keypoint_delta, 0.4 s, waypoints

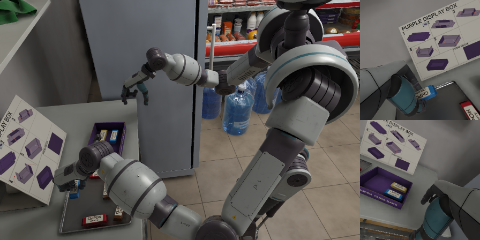R -230 808 1102, 0 99 -10, -100 1 7, 56, tips 22 6 153, 21 110 155, 9 54 93. L -405 848 615, -8 98 17, 97 5 22, 13, tips 22 -35 153, 23 -82 154, 9 -54 84. Base. Camera 948, 0 65 76, 100 1 0

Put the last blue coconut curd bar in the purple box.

R500500501495501499504501499t500500500i500501500m500500500 L524494648472499494496496504t501496499i501504499m500500501 B500500500
